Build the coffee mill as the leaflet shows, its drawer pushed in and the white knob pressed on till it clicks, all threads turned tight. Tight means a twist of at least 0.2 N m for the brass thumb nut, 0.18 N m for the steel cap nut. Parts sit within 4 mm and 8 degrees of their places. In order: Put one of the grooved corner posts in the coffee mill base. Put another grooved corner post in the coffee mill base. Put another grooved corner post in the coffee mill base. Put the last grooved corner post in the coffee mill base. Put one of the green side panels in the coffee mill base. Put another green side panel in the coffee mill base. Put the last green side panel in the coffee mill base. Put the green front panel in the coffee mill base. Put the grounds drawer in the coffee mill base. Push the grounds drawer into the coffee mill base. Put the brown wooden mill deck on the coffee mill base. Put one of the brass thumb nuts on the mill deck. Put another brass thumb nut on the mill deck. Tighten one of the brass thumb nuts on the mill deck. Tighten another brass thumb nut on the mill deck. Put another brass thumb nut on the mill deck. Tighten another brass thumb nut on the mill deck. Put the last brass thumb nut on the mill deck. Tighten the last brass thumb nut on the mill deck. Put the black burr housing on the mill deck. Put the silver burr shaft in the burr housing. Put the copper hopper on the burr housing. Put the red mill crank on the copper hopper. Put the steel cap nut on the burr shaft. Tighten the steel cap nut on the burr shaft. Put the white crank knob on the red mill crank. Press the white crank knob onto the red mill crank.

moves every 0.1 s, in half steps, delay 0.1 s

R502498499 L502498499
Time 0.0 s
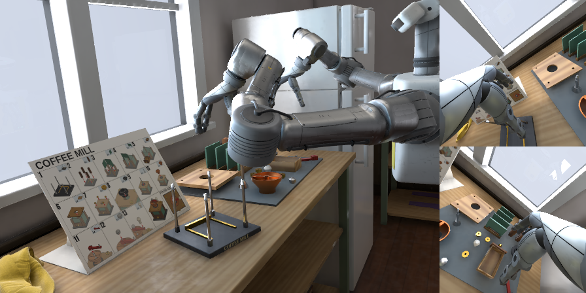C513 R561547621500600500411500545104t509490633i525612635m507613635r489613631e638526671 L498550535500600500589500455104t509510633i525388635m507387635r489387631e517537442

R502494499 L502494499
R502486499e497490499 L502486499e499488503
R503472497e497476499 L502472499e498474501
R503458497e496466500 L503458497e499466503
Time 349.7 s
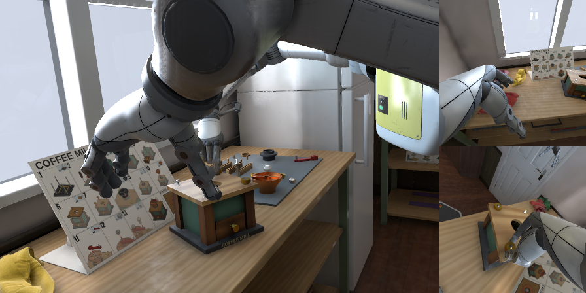C513 R493577523500600500489500401008t516533634i517568635m507549568r489546560e551492601 L483530356508586550594510468104t509510633i525388635m506387635r489387631e586516310

R502498499500514500500t506543477
R502498499500522500500t506543478
R503498498500530500500t506543478
R503498498500536500500t506543477
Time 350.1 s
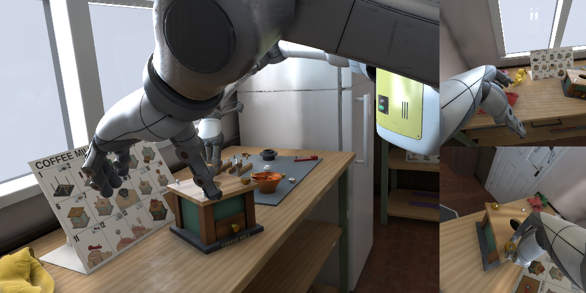C513 R493577523500600500481500402008t516534634i518568635m507549568r489546560e552491602 L483530356508586550594510468104t509510633i525388635m506387635r489387631e586516310

R503498498500536500500t506543477
R503498498498526501500t506543478
Rt506543477
Rt506543478
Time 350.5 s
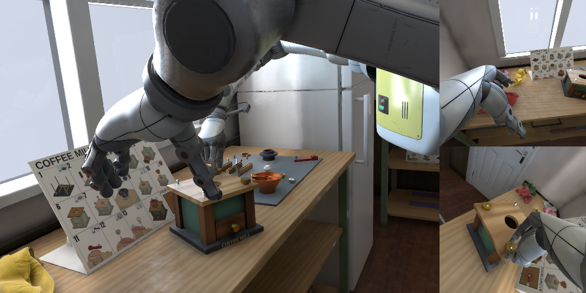C513 R493577523500600499460500408009t516533634i518568635m507549568r489546560e554488602 L483530356508586550594510468104t509510633i525388635m506387635r489387631e585516310

Rt506543478
R502498499500500500500t506543477
Rt506544477i507460478
Rt506544477
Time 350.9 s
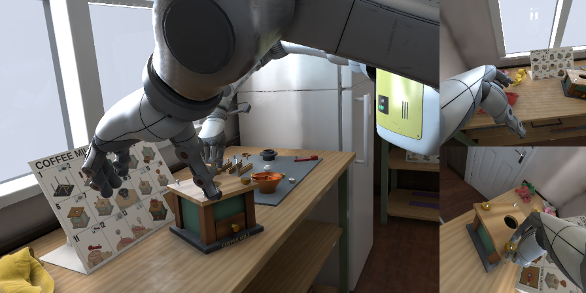C513 R493577523500600499461499408009t516533634i518568635m507549568r489546560e554488602 L483530356508586550594510468104t509510633i525388635m506387635r489387631e585516310

Rt506544477
Rt506544477
Rt503524492i503478492
R502498499500506500500t500499500i500499500
Ri499501500
Ri499501500
R503498501501502502500t500501500i500501500
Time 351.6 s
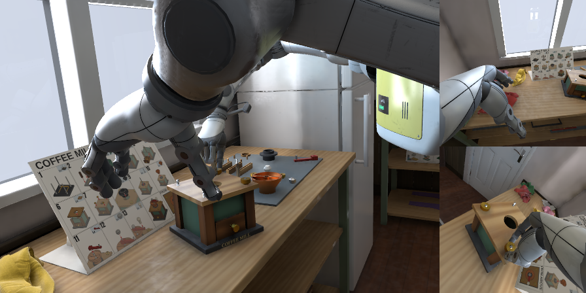C513 R493577523500600499459499409012t515530634i518569635m507549568r489546560e554487602 L483530356508586551594510468104t509510633i525388635m506387635r489387631e585516310

Ri500501500
Rt500497499i500505500m500500501r500500501
Rt499494499i499507500m500499506r500498505
Rr500499506
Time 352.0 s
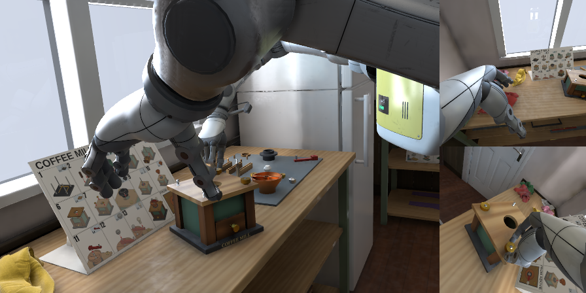C513 R493577523500600500458500409015t515529634i518571635m507549568r489546560e554487602 L483530356508586551594510468104t509510633i525388635m506387635r489387631e585516310

Rt500498500i499503500m500500506r500499506
Ri499500500m500500506r500499506
Ri499499500m500499505
Rm500499504r500499503
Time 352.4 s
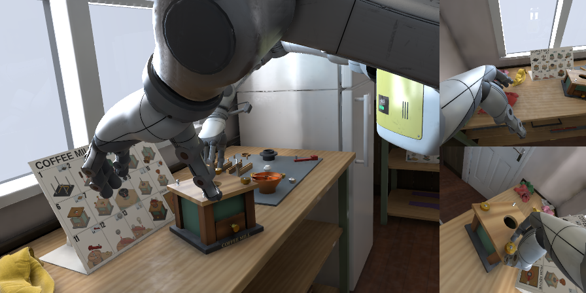C513 R493577523500600500458500409021t514525634i517577635m507548576r489544568e554487602 L483530356508586551594510468104t509510633i525388635m506387635r489387631e585516310

hold
R501484502r500500501
R501460502
R511450512500488500500
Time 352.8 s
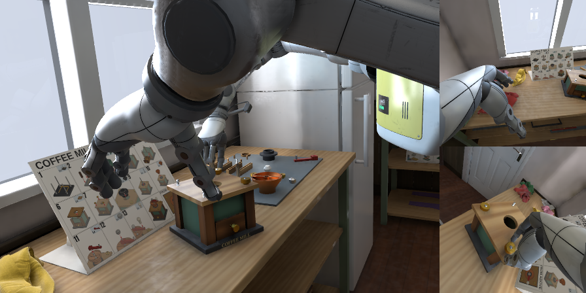C513 R493576523500600500458500409020t514525634i516576635m507547580r489543571e554486602 L483530356508586551594510468104t509510633i525388635m506387635r489387631e585516310

R527460530500468500500
R538484547499452498500
R543506558499442498500
R544520562500440500500
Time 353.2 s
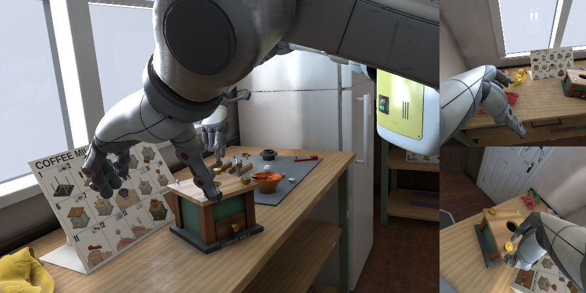C513 R498568529500600500477500403020t514525634i516576635m507547580r489544571e560485606 L483530356508586551594510468104t509510633i525388635m506387635r489387631e585516310

R544526559500440500500
R546526558499438498500
R546524558501438497500
R546524558502438499500
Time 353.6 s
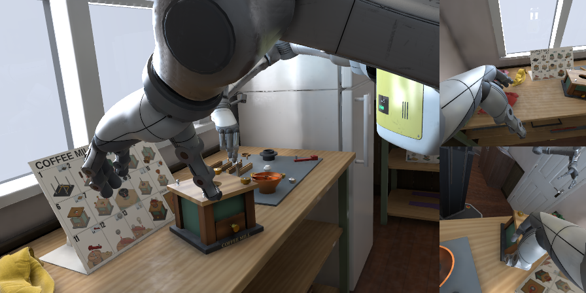C513 R507573541499600499522499402020t514525634i516576635m507547580r489544571e564490608 L483530356508586551594510468104t509510633i525388635m506387635r489387631e585516310

R546526558502438499500
R546526561502440499500e489502495
R546524561502438499500
R544524559502438499500
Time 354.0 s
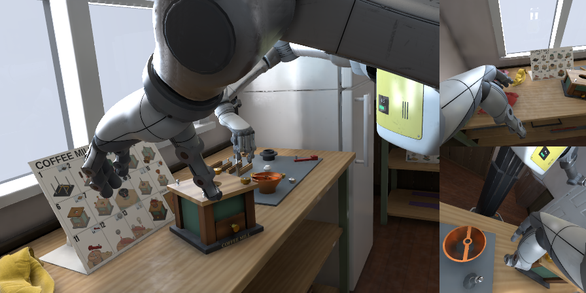C513 R516578554499600499563500422020t514525634i516576635m507547580r489544571e564491608 L483530356508586551594510468104t509510633i525388635m506387635r489387631e585516310

R546526558502440499500
R546524558502440499500
R547524560502438499500
R547524560502438499500
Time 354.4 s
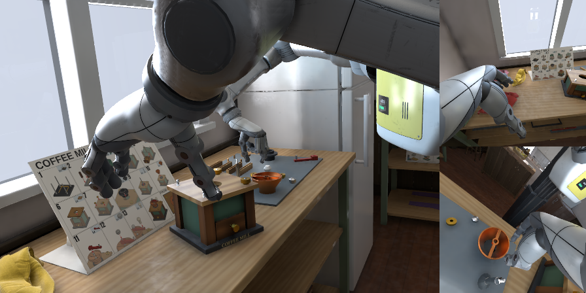C513 R525583566499600499590500457020t514525634i516576635m507547580r489544571e565491609 L483530356508586551594510468104t509510633i525388635m506387635r489387631e585516310

R546524558503438501500
R546526558503438501500
R546526558502438499500
R546528561502440499500
